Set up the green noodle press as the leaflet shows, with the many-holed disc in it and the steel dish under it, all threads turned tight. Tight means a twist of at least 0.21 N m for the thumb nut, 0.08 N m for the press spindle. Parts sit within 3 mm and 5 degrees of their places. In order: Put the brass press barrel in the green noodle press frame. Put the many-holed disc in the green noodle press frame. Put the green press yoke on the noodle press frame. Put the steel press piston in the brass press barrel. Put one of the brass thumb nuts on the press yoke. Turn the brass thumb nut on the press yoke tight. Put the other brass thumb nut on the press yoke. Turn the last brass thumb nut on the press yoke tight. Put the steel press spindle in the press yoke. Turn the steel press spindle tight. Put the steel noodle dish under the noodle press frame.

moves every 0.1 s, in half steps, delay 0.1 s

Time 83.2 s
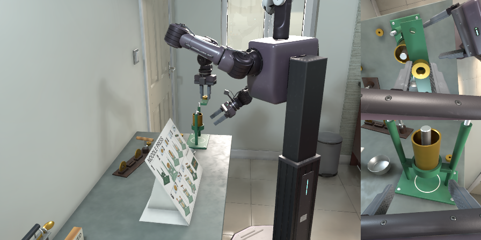C521 R538672690418557491489500599093e642592743 L525640690501600500589499454029e494547627

L451516506502496501500
L472518503
L494516501
L504506498499500502500e503498513
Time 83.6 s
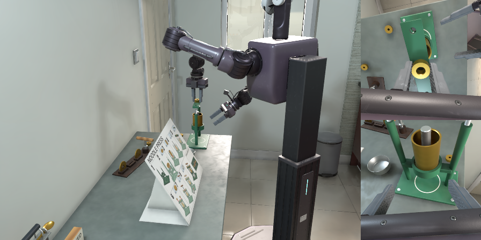C521 R538672690419557491489500599093e642592743 L518645691500600500590500456029e492550626

L506498499e504494511
Le502496507
hold
hold
L503496497
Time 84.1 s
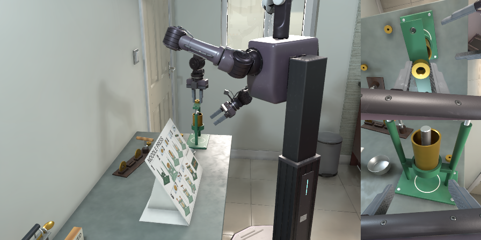C521 R538672690419557491489500599093e642592743 L518645691500600500590500456029e493549627

L503498497
L503502497
L504506498
L503508500
L503510500
